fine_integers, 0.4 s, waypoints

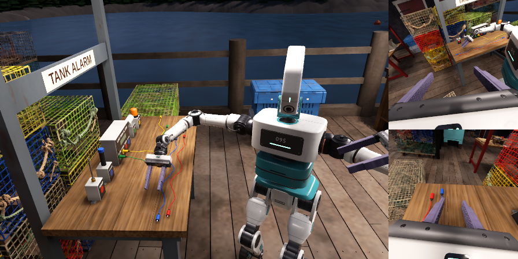R 559 -472 89, 75 32 -58, 39 -92 0, 54. L 409 294 420, 35 -81 -47, -93 -34 -10, 128. Base. Camera 1314 331 912, -73 -52 -43, -57 82 -4
55917,-47226,8877,-25828,-5204,-13400,5424,40934,29408,42038,18646,-13861,12044,12800,0,0,0

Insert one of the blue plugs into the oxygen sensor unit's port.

62073,-38875,5195,-24810,-7134,-12895,5424,40921,29426,42021,18641,-13859,12042,12800,10,-19,2
